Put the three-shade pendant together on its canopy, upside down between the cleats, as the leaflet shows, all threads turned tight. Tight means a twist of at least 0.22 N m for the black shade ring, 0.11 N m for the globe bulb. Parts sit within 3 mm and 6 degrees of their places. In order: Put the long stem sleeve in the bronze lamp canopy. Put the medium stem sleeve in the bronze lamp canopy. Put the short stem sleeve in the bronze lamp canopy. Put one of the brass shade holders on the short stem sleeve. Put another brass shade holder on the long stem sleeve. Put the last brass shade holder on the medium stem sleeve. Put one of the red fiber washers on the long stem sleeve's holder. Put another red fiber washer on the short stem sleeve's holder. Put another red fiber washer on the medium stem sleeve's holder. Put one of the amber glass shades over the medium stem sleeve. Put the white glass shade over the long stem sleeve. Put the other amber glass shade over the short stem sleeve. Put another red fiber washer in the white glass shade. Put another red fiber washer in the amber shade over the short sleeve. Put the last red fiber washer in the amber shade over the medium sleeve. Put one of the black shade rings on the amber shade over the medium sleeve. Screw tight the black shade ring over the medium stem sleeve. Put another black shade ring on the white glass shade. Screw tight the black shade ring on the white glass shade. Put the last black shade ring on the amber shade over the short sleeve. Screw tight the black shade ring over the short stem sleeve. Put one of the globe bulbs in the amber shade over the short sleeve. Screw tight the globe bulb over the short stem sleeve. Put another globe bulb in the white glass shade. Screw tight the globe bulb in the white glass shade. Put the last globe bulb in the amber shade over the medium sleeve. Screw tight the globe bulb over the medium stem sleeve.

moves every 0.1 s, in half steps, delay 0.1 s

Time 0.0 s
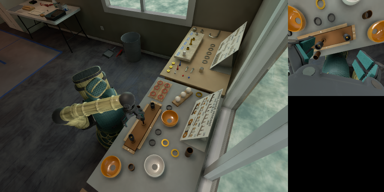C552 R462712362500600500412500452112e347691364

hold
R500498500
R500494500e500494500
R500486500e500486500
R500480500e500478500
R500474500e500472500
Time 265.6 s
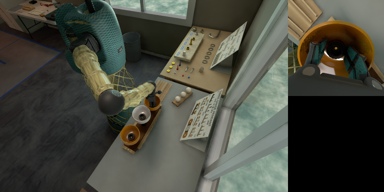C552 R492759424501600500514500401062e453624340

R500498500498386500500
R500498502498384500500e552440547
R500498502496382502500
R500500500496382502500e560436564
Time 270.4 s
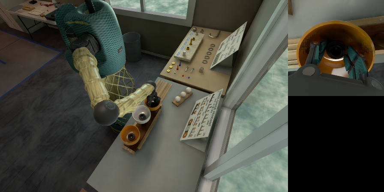C552 R492759424501600499419500441062e442639334

R500494502
R500472500
R500446500
R498420502e479456488
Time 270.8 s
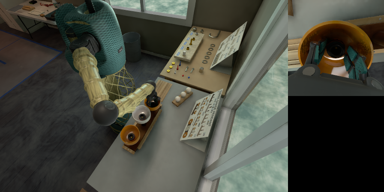C552 R492757424501600499419501442062e441637334

R504408504e479448490
R521416510500496502500e500452500
R546432521500488502506e531454515
R577456534500470502500e567462535
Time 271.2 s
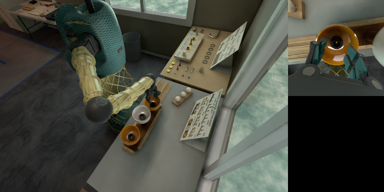C552 R494739424502600500419501441062e438627333

R604472547500450500500e591470551
R615486554500434500500e600482560
R613496552500424500500e594494564
R613502552498416500500e594500568
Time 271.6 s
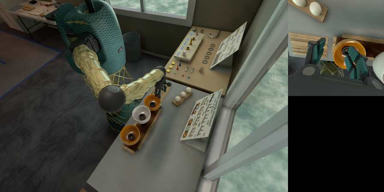C552 R514732433501600500444501417068e456621342

R616506550498412498500e588504569
R617506552500410498500e581506570
R613514552500410500500e577518572
R615512552500412498500e573522574
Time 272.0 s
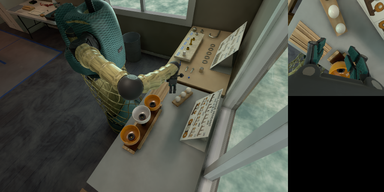C552 R538734444500600500504500400068e475621357

R616514550500418498500e567528575
R612526549498426498500e564542579
R608532547498438496500
R593542539500458496500
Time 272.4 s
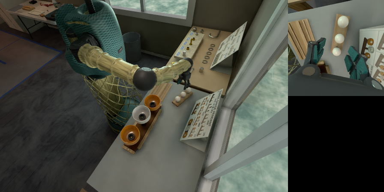C552 R563738455499600501561501421068e490628374

R569554531500474498500e538550562
R541550516498488498500e520544538
R520540506e506532517
R504524498e502516504
